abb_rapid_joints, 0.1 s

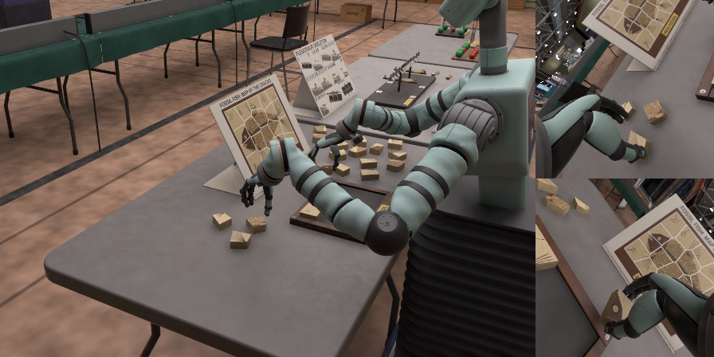R joints 55 22 -48 110 57 -115 92, 491 4 76, 1 -1 -100, 97 24 0, 46, tips 13 10 105, 18 69 105, 3 69 105. L joints 23 58 2 106 86 -85 25, 521 372 103, 1 0 -100, -94 34 -1, 51, tips 13 -7 105, 18 -71 106, 3 -70 105. Torso joints 182. Base. Camera -55 1443 771, 41 -80 -44, -88 -47 2
T_ROB_R: MoveAbsJ [55.3,22.1,-48.2,109.9,56.7,-115.1,92.4], vmax, fine, tool0;
T_ROB_R: g_MoveTo 46.2;
T_ROB_R: Set_thumb [13.1,10.4,104.6];
T_ROB_R: Set_index [17.7,69.0,105.4];
T_ROB_R: Set_middle [3.3,69.4,105.3];
T_ROB_L: MoveAbsJ [22.6,57.9,1.8,106.2,86.0,-85.5,25.2], vmax, fine, tool0;
T_ROB_L: g_MoveTo 50.8;
T_ROB_L: Set_thumb [12.7,-7.2,104.6];
T_ROB_L: Set_index [17.8,-70.8,105.5];
T_ROB_L: Set_middle [3.1,-70.5,105.1];
Set_torso [182.0];
Set_base [0.0,0.0,0.0];

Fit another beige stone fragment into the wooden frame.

T_ROB_R: MoveAbsJ [57.6,20.7,-51.1,108.9,57.4,-105.6,80.2], vmax, fine, tool0;
T_ROB_R: g_MoveTo 31.6;
T_ROB_R: Set_thumb [13.9,28.6,101.6];
T_ROB_R: Set_index [16.9,56.9,103.6];
T_ROB_R: Set_middle [3.5,62.4,104.2];
T_ROB_L: g_MoveTo 51.6;
T_ROB_L: Set_thumb [12.8,-6.6,104.5];
T_ROB_L: Set_index [17.7,-70.5,105.5];
T_ROB_L: Set_middle [3.2,-70.6,105.1];
Set_base [0.0,-0.2,0.0];
